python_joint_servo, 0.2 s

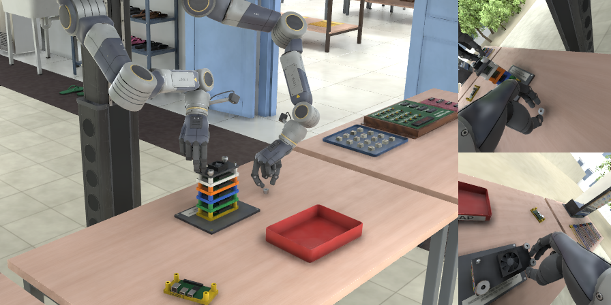R joints 7 63 -110 100 40 -109 148, 363 -49 960, 0 0 -100, 67 -74 0, 22, tips 15 28 124, 24 65 125, 6 65 125, -10 40 66, -21 39 59. L joints 46 68 -130 65 -49 54 61, 385 206 839, 0 0 -100, 44 90 0, 21, tips 14 -28 124, 24 -63 125, 6 -64 125, -10 -43 57, -22 -41 52. Torso joints 735. Base. Camera 1619 -1250 1686, -64 67 -37, 72 69 1
right.servo_j([0.123, 1.098, -1.917, 1.737, 0.698, -1.902, 2.580])
right.gripper.move(0.022)
right.move_thumb(0.015, 0.028, 0.124)
right.move_index(0.024, 0.065, 0.125)
right.move_middle(0.006, 0.065, 0.125)
right.move_ring(-0.010, 0.040, 0.066)
right.move_little(-0.021, 0.039, 0.059)
left.servo_j([0.802, 1.188, -2.264, 1.127, -0.857, 0.948, 1.071])
left.gripper.move(0.021)
left.move_thumb(0.014, -0.028, 0.124)
left.move_index(0.024, -0.063, 0.125)
left.move_middle(0.006, -0.064, 0.125)
left.move_ring(-0.010, -0.043, 0.057)
left.move_little(-0.022, -0.041, 0.052)
torso.move(0.735)
base.move(0.000, 0.000, 0.000)

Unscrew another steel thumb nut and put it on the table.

right.move_thumb(0.015, 0.028, 0.125)
right.move_ring(-0.011, 0.040, 0.066)
left.servo_j([0.829, 1.296, -2.256, 1.268, -0.849, 0.951, 1.146])
left.move_thumb(0.014, -0.029, 0.125)
left.move_index(0.024, -0.065, 0.125)
left.move_middle(0.006, -0.065, 0.125)
left.move_ring(-0.010, -0.041, 0.063)
left.move_little(-0.022, -0.039, 0.057)
